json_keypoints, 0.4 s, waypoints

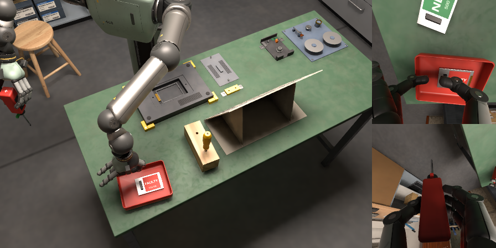R 638 -197 257, 52 8 -85, -16 99 0, 36, tips 0 -28 144, 23 25 146, 0 26 146, -23 23 146. L 705 243 69, 2 -4 -100, -57 82 -4, 18, tips 0 19 129, 23 -103 129, 0 -17 131, -23 -102 129. Base. Camera 1109 581 1183, -51 -15 -85, -29 96 1
{"right": {"points": [575.8, -207.0, 358.8, 642.6, -224.8, 256.8, 633.5, -169.3, 256.6], "thumb": [0.0, -28.3, 144.2], "index": [23.0, 25.2, 146.2], "middle": [0.0, 25.6, 146.4], "ring": [-23.0, 23.1, 146.5]}, "left": {"points": [702.2, 247.1, 189.4, 694.3, 258.4, 68.6, 715.9, 227.3, 70.3], "thumb": [0.0, 18.7, 128.5], "index": [23.0, -102.9, 128.9], "middle": [0.0, -17.0, 130.5], "ring": [-23.0, -102.4, 129.3]}, "base": [0.0, 0.0, 0.000]}

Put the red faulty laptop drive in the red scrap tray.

{"right": {"points": [576.5, -206.5, 359.3, 642.0, -216.9, 257.2, 635.3, -176.2, 257.1], "thumb": [0.0, -5.7, 136.6], "index": [23.0, 12.4, 142.6], "middle": [0.0, 12.2, 143.4], "ring": [-23.0, 12.6, 143.4]}, "left": {"points": [703.3, 247.5, 188.4, 695.4, 258.9, 67.7, 717.0, 227.8, 69.3], "thumb": [0.0, 18.7, 128.6], "index": [23.0, -102.8, 129.0], "middle": [0.0, -16.9, 130.6], "ring": [-23.0, -102.8, 128.8]}, "base": [-3.6, -2.5, 0.011]}
